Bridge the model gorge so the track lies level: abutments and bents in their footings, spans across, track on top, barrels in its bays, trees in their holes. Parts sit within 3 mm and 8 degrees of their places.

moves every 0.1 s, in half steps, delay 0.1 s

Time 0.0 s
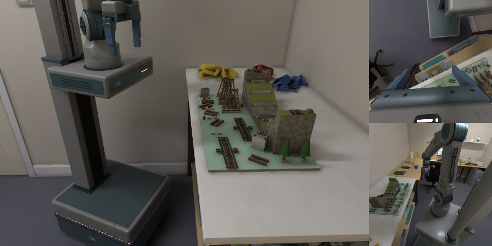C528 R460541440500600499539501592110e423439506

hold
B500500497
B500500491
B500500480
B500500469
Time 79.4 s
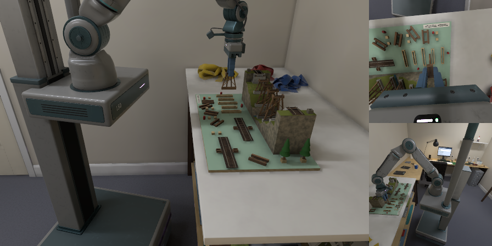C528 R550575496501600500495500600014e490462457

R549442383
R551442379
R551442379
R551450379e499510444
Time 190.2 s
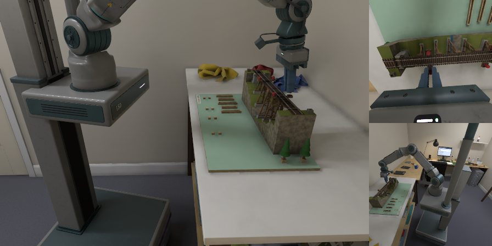C528 R583571436515599500495501600007e495476425

R500504500
R500508500499500498500
R502512499500500497500
R500512500
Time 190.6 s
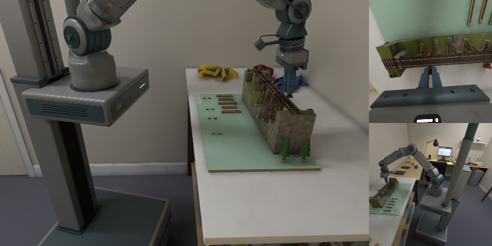C528 R583572436516599500495501600007e495476425

R500508500
hold
hold
hold
R500500500500500500509
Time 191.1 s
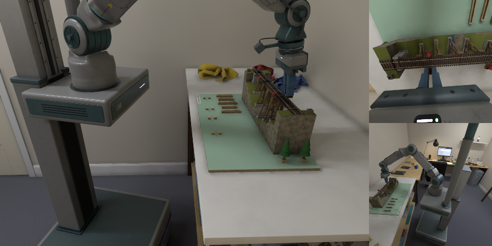C528 R583573436516599500495501600007e495477425

hold
hold
hold
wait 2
R499488498
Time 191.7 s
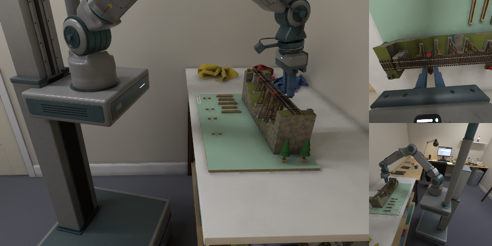C528 R583573436516599500495501600016e495477425

R499476496500504500500
R501470482500516503500
R502476465499532508500
R505488442503552513500
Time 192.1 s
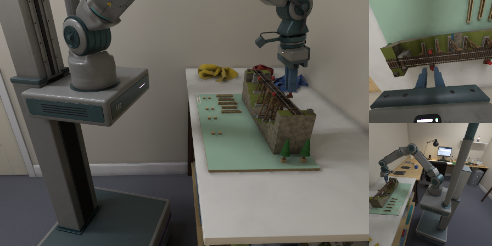C528 R583568432513599498507501600016e495475426

R505496427504566515519
R503500418505574516500
R503500418507576515500
R503502418509576514500
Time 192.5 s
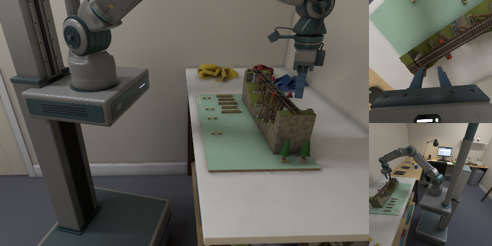C528 R584568416502600499554500584035e499482424

R505502417510576512500
R506504421513574510500
R505510427513570507500
R503530443509554505500
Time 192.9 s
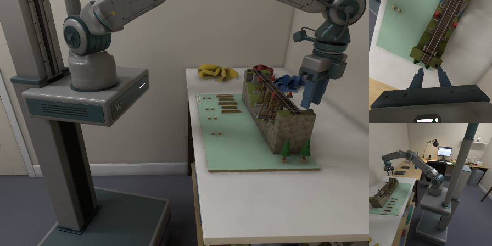C528 R584569400496600509589499545035e503494418

R504554463505534503500e511556473
R503572485504516502500
R502576496
R500554500
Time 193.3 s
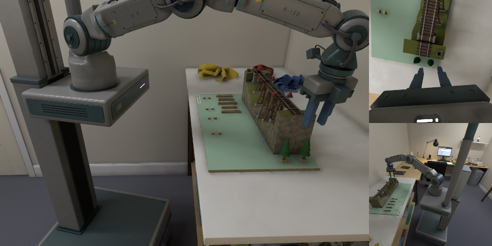C528 R585582395496599513595500530035e506504414

R501530502499500498500
R499510498
hold
hold
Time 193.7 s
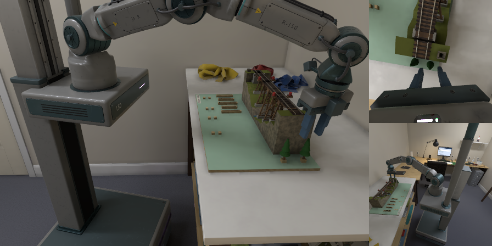C528 R585586395497599512595500530035e506505414

hold
R500504500
R500512500
R500528497493500498500
R500540497486500496500
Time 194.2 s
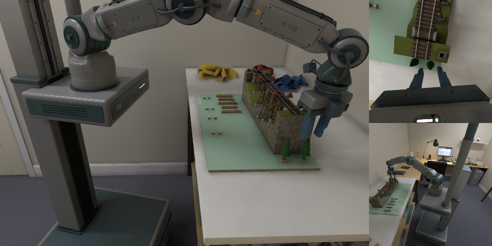C528 R585588395497599511595500530035e506506414

R500546497481500495500
R500546497482500494500
R500536497488500494500
R497520497
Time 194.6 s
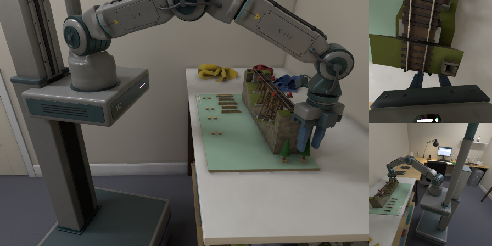C528 R585597394501600500595499530035e507504416

R500508500
hold
hold
R500498500500500500480
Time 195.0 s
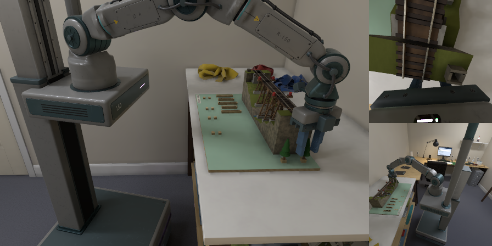C528 R585598394501600499595499530035e507504416

hold
R500500500
hold
hold
R500500500500500500493
R500500500500500500504
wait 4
R500490500
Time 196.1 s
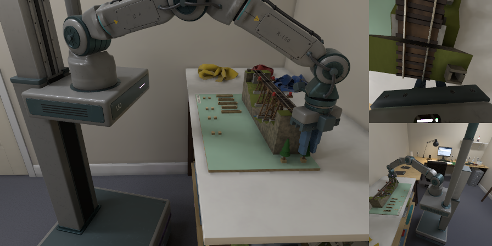C528 R585598394501600499595499530020e507504416

R500476500
R500446500
R500418500
R498400501
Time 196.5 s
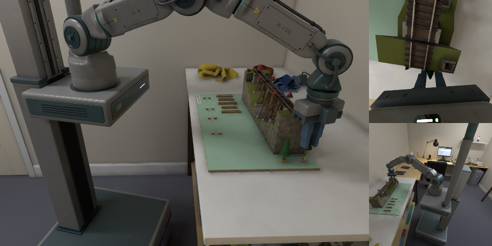C528 R585588394501600499595499530020e505499417

R500396503
R502396512501500502500
R506402526
R511424548
